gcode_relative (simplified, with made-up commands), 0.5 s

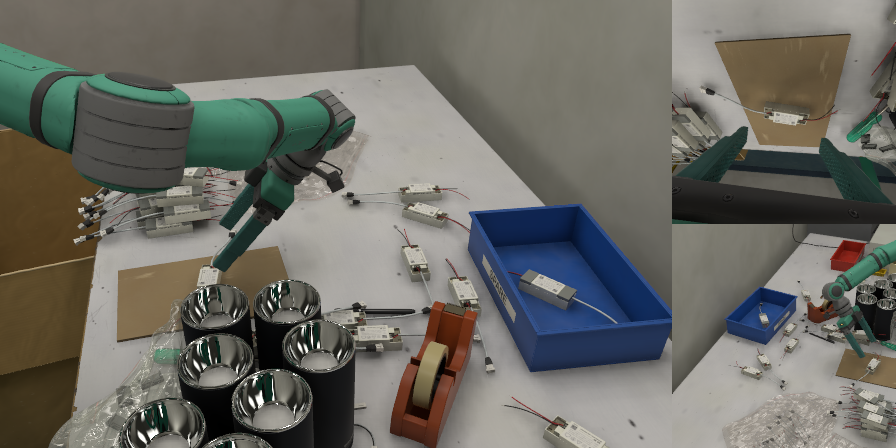R 293 -318 864, -29 54 -79, -88 -47 0, 109. Camera -429 -851 1486, 76 35 -56, 42 -91 0

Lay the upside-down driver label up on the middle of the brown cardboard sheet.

M2
